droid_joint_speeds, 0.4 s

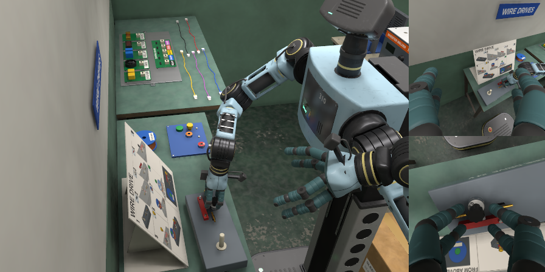R joints 44 20 -73 102 41 -95 -9, 401 -23 83, 12 -1 -99, 17 99 1, 35, tips 19 -26 131, 19 25 131, -19 26 131, -19 -25 131. L joints -23 57 84 139 -67 90 -83, 328 332 510, 74 -44 -51, -45 -89 10, 112, tips 19 66 131, 19 -66 131, -19 -66 131, -19 66 131. Torso joints 785. Base. Camera 596 837 1056, -15 -77 -62, -98 18 1

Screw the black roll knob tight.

[0.25, 0.26, -0.26, 0.13, 0.34, 0.60, -1.99, 0.69, 0.000, 0.000, 0.000, 0.000, 0.000, 0.000, 0.000, 0.000, 0.000, 0.000, 0.000, 0.000, 0.00, 0.00, 0.00, 0.00, 0.00, 0.00, 0.00, 0.00, 0.000, 0.000, 0.000, 0.000, 0.000, 0.000, 0.000, 0.000, 0.000, 0.000, 0.000, 0.000, 0.000, 0.000, 0.000, 0.000]
